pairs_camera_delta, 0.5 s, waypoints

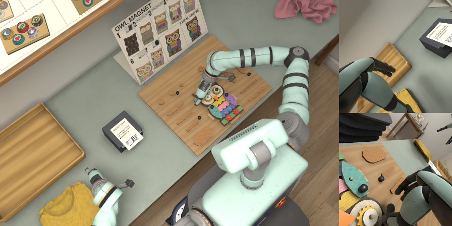R 132 -55 1513, -3 38 92, -61 72 -32, 13, tips 15 22 91, 14 58 92, 6 37 62. L -235 236 1238, -1 38 92, 67 69 -27, 81, tips 13 10 103, 18 -89 104, 3 -90 105. Base. Camera 1431, 2 -38 -93

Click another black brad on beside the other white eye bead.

R: position x=-95 y=-40 z=+29 rotation rx=+0.3 ry=-1.8 rz=-6.2 grip=+1 thumb thumb_x=+0 thumb_y=+0 thumb_z=+0 index index_x=+0 index_y=+0 index_z=+0 middle middle_x=+0 middle_y=+0 middle_z=+0 | L: position x=-1 y=+0 z=+0 rotation rx=+0.0 ry=+0.1 rz=+0.0 | base forward=+0 left=+0 turn_left=+0.0
